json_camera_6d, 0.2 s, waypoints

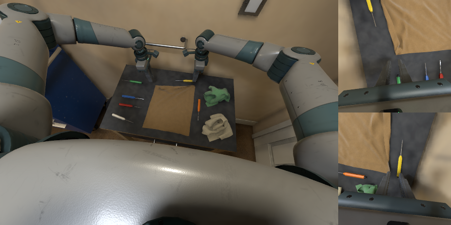R 166 -227 809, 0 40 91, 11 -91 40, 30. L -116 -223 804, 14 43 89, -17 90 -40, 25. Base. Camera 1471, 0 -41 -91
{"right": {"position": [0.166, -0.227, 0.809], "rotation": [-0.994, -0.097, 0.041, 0.105, -0.909, 0.403], "gripper": 0.030}, "left": {"position": [-0.116, -0.223, 0.804], "rotation": [0.976, 0.092, -0.196, -0.166, 0.900, -0.402], "gripper": 0.025}, "base": [0.000, 0.000, 0.000]}

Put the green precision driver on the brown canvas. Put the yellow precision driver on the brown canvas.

{"right": {"position": [0.166, -0.227, 0.809], "rotation": [-0.995, -0.096, 0.042, 0.105, -0.910, 0.402], "gripper": 0.030}, "left": {"position": [-0.116, -0.223, 0.804], "rotation": [0.976, 0.092, -0.196, -0.166, 0.900, -0.404], "gripper": 0.025}, "base": [0.000, 0.000, 0.000]}
